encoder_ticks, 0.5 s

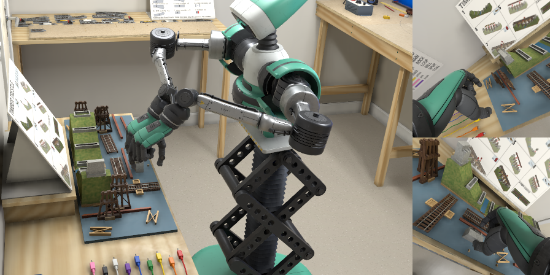R joints 97 20 -102 107 50 -80 95, 471 40 74, 0 0 -100, 100 -1 0, 23, tips 15 21 124, 15 73 125, 6 43 75, -10 40 66, -22 39 60. L joints 107 80 -91 114 75 -67 37, 505 332 203, 0 -1 -100, -100 0 0, 37, tips 15 -11 124, 15 -82 125, 6 -44 74, -10 -41 65, -21 -39 60. Torso joints 273. Base. Camera 777 1657 981, -28 -84 -46, -96 29 6
3152,2276,888,3269,2619,1143,3132,23,15,21,124,15,73,125,6,43,75,-10,40,66,-22,39,60,3264,2962,1008,3341,2899,1281,2465,37,15,-11,124,15,-82,125,6,-44,74,-10,-41,65,-21,-39,60,273,0,0,2048

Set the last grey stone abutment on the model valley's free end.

3135,2267,855,3258,2589,1167,3155,23,15,20,124,14,73,125,6,44,74,-10,40,66,-21,39,60,3266,2962,1010,3342,2901,1279,2465,38,15,-11,125,15,-83,125,6,-44,74,-10,-41,65,-21,-39,59,271,0,0,2048
